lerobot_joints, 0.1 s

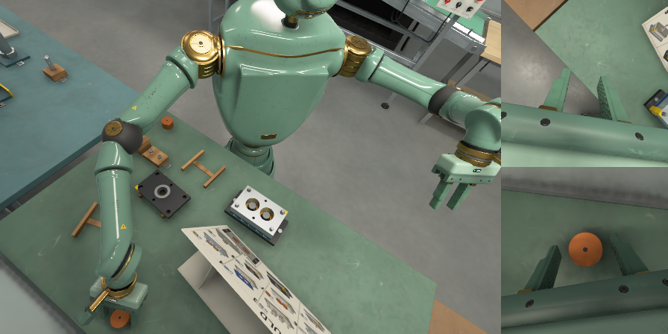R joints 75 48 -73 54 -137 67 17, 657 -498 34, 42 -20 -88, -42 -91 1, 67. L joints 95 50 -59 95 -145 118 -9, 582 288 312, 46 -8 -89, -17 -99 0, 37. Torso joints 324. Base. Camera 729 -293 798, -51 22 -83, 19 97 14
{"right_j1.pos": 74.5, "right_j2.pos": 47.6, "right_j3.pos": -73.0, "right_j4.pos": 54.1, "right_j5.pos": -137.3, "right_j6.pos": 67.1, "right_j7.pos": 17.5, "right_grip.pos": 61, "left_j1.pos": 94.5, "left_j2.pos": 49.6, "left_j3.pos": -58.7, "left_j4.pos": 95.5, "left_j5.pos": -144.9, "left_j6.pos": 118.0, "left_j7.pos": -9.1, "left_grip.pos": 34, "t1.pos": 323.6, "forward.pos": 0.0, "left.pos": 0.0, "turn_left.pos": 0.0}

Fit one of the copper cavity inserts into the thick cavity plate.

{"right_j1.pos": 74.4, "right_j2.pos": 47.7, "right_j3.pos": -73.0, "right_j4.pos": 54.2, "right_j5.pos": -137.3, "right_j6.pos": 67.1, "right_j7.pos": 17.6, "right_grip.pos": 24, "left_j1.pos": 94.5, "left_j2.pos": 49.6, "left_j3.pos": -58.7, "left_j4.pos": 95.5, "left_j5.pos": -144.9, "left_j6.pos": 118.0, "left_j7.pos": -9.1, "left_grip.pos": 34, "t1.pos": 323.6, "forward.pos": 0.1, "left.pos": 0.0, "turn_left.pos": 0.0}
